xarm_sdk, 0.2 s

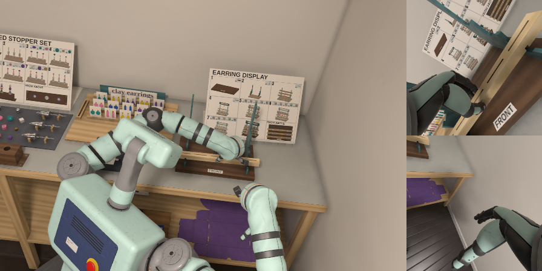R 358 -351 195, -23 13 -96, 84 -48 -26, 81, tips 13 -10 103, 18 89 104, 3 90 105. L 640 3 70, -5 26 -96, -79 -60 -12, 18, tips 13 -24 104, 18 -54 105, 3 -54 106. Base. Camera -275 -558 1089, 62 44 -65, 65 -75 11
right.set_servo_cartesian([357.7, -351.0, 194.6, -164.7, -0.1, 60.3])
right.set_gripper_position(850)
right.move_thumb(12.6, -10.4, 103.3)
right.move_index(17.8, 89.0, 104.3)
right.move_middle(3.4, 89.6, 105.3)
left.set_servo_cartesian([640.1, 3.2, 69.8, -173.0, 13.7, -51.3])
left.set_gripper_position(186)
left.move_thumb(13.4, -23.9, 104.3)
left.move_index(17.9, -54.3, 105.3)
left.move_middle(2.6, -54.0, 105.7)
base.move(0.0, 0.0, 0.0)

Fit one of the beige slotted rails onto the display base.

right.set_servo_cartesian([357.4, -350.9, 194.7, -164.8, 0.0, 60.3])
left.set_servo_cartesian([639.8, 2.6, 67.5, -173.0, 13.6, -51.3])
left.set_gripper_position(30)
left.move_thumb(13.7, -34.1, 101.7)
left.move_index(17.0, -48.5, 103.5)
left.move_middle(2.8, -49.9, 104.4)
base.move(-0.1, 0.0, 0.0)
